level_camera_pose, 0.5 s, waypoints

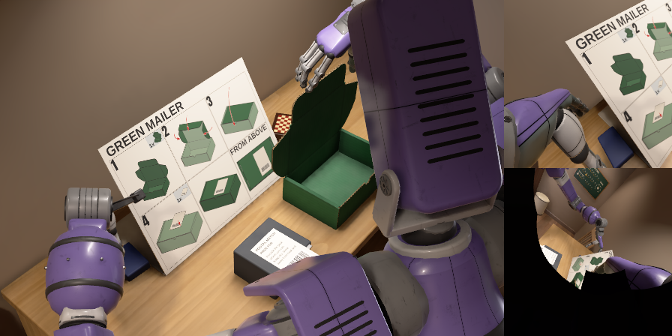R 161 708 1045, -12 98 16, -83 -1 -56, 96, tips 15 -12 123, 21 106 124, 4 106 125, -13 107 122. L -279 912 808, 14 98 11, 56 1 -83, 93, tips 15 7 124, 21 -100 126, 4 -101 125, -13 -101 121. Base. Camera 1035, 0 68 74, 100 0 0
R540677511488598516417499444096t500500500i500500500m500500500r500500500 L430728452514598511556501417093t500500500i500500500m500500500r500500500 B500500500

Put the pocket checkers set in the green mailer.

L437740457515598514568500427092
